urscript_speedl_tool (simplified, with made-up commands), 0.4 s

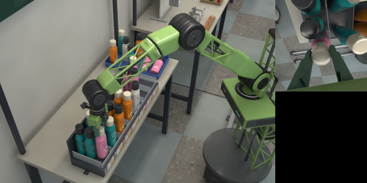R -173 1126 974, 0 100 0, 33 0 94, 39. Base. Camera 1374, 0 67 74, 100 0 0

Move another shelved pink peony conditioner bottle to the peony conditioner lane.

speedl(in_tool([0.000, 0.015, -0.234, 0.01, -0.01, 0.01]), a=5)
rq_move(180)
set_base([0.000, 0.000, 0.000])
